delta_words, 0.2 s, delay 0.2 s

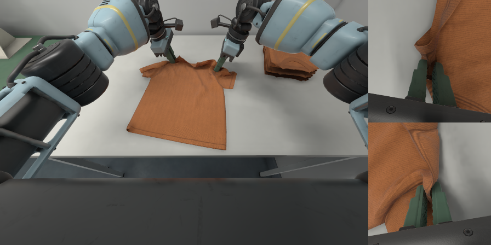R 143 344 469, -26 97 4, 26 3 97, 9. L -53 348 535, 33 92 20, -25 29 -92, 10. Base. Head 0 60. Camera 1171, 0 87 50, 100 0 0

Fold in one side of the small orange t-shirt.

R right 2 up 2 away 9 tipaway 0 open 19 L right 2 up 5 away 8 tipaway 4 tipright 1 open 16 B500500500
